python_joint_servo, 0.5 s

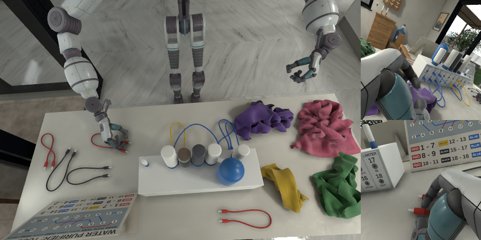R joints 37 61 -57 83 -31 7 145, 689 -378 4, 25 67 -70, 97 -21 14, 11, tips 25 37 133, 26 81 136, 9 55 93. L joints -24 63 18 97 -29 48 146, 477 483 190, 8 -90 -43, -98 0 -19, 12, tips 24 -35 133, 26 -81 135, 8 -54 93. Torso joints 554. Base. Camera 1049 -53 970, -43 -2 -90, 6 100 -5
right.servo_j([0.647, 1.070, -1.001, 1.453, -0.548, 0.128, 2.532])
right.gripper.move(0.011)
right.move_thumb(0.025, 0.037, 0.133)
right.move_index(0.026, 0.081, 0.136)
right.move_middle(0.009, 0.055, 0.093)
left.servo_j([-0.424, 1.107, 0.312, 1.689, -0.504, 0.834, 2.551])
left.gripper.move(0.012)
left.move_thumb(0.024, -0.035, 0.133)
left.move_index(0.026, -0.081, 0.135)
left.move_middle(0.008, -0.054, 0.093)
torso.move(0.554)
base.move(0.000, 0.000, 0.000)

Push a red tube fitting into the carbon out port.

right.servo_j([0.863, 1.096, -1.279, 1.413, -0.586, 0.200, 2.732])
right.gripper.move(0.012)
right.move_thumb(0.023, 0.036, 0.133)
right.move_index(0.026, 0.080, 0.136)
right.move_middle(0.008, 0.055, 0.092)
left.servo_j([-0.423, 1.108, 0.309, 1.689, -0.505, 0.832, 2.551])
